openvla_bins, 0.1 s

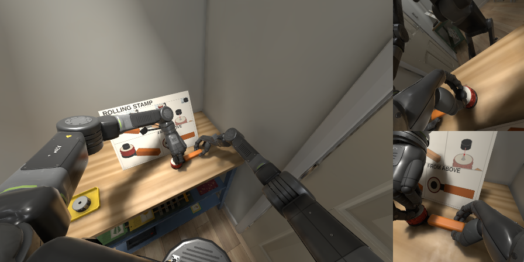R 11 111 787, -50 77 40, -47 -63 62, 23, tips 15 28 124, 23 65 125, 6 66 125, -11 43 56, -22 42 50. L -101 135 719, 2 70 71, -54 -60 60, 21, tips 19 -29 124, 24 -65 125, 5 -63 125, -10 -43 56, -22 -41 51. Base. Camera 659, 0 -70 -71

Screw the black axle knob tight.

128 128 128 128 128 128 19 128 128 128 128 128 128 128 128 128 128 128 128 128 128 128 128 128 128 128 156 157 15 127 129 128 128 128 128 128 128 128 128 128 128 128 128 128 128 128 128
